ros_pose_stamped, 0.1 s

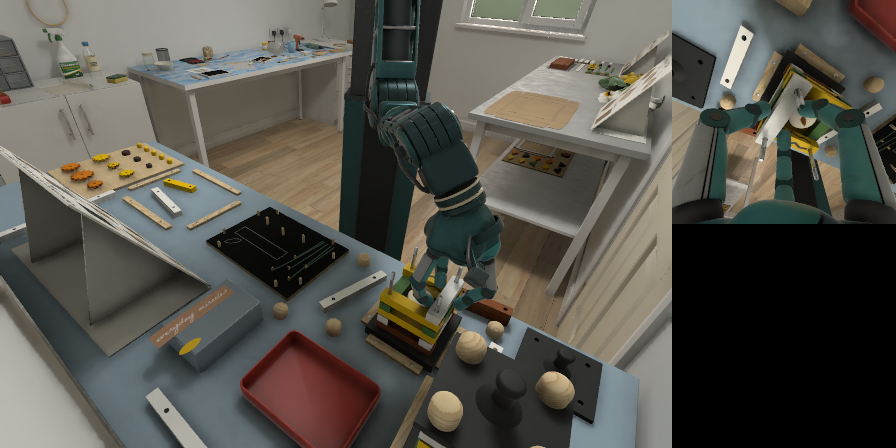R 498 164 110, 0 0 -100, -41 -91 0, 37, tips 0 -27 152, 23 13 152, -23 13 153. Base. Camera 900 75 501, -80 -16 -58, -23 97 3
pose: {position: {x: 0.4983, y: 0.1638, z: 0.1100}, orientation: {x: -0.978, y: 0.208, z: 0.000, w: 0.000}}
gripper: {position: 0.0370}
thumb: {thumb_x: 0.0000, thumb_y: -0.0267, thumb_z: 0.1525}
index: {index_x: 0.0233, index_y: 0.0135, index_z: 0.1523}
middle: {middle_x: -0.0231, middle_y: 0.0134, middle_z: 0.1526}
base: {forward: 0.0000, left: 0.0000, turn_left: 0.000}

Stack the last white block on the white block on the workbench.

gripper: {position: 0.0285}
thumb: {thumb_x: 0.0000, thumb_y: -0.0218, thumb_z: 0.1525}
index: {index_x: 0.0194, index_y: 0.0115, index_z: 0.1523}
middle: {middle_x: -0.0188, middle_y: 0.0108, middle_z: 0.1526}
base: {forward: 0.0002, left: 0.0000, turn_left: 0.000}
